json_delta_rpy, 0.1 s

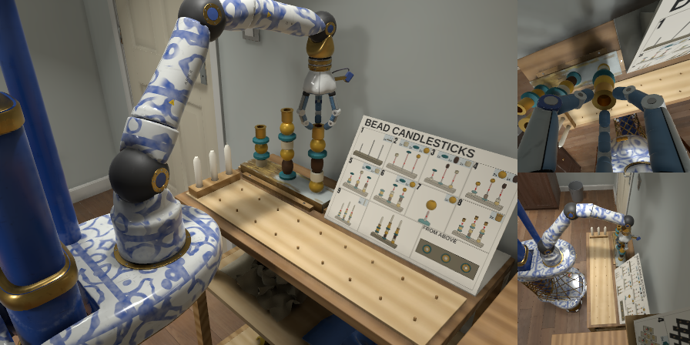R 595 7 247, 0 0 -100, -76 -65 0, 34, tips 0 -25 145, 23 10 147, -21 14 145. Base. Camera -252 -702 688, 58 66 -47, 74 -67 -4

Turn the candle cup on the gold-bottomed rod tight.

{"arm": {"position": {"x": -4.4, "y": 3.9, "z": 3.4}, "rotation": {"roll": 0.0, "pitch": -0.1, "yaw": 2.8}, "grip": 0.20, "thumb": {"thumb_x": 0.0, "thumb_y": 2.9, "thumb_z": -1.1}, "index": {"index_x": -3.9, "index_y": -2.8, "index_z": -2.0}, "middle": {"middle_x": 3.8, "middle_y": -2.0, "middle_z": -2.0}}}
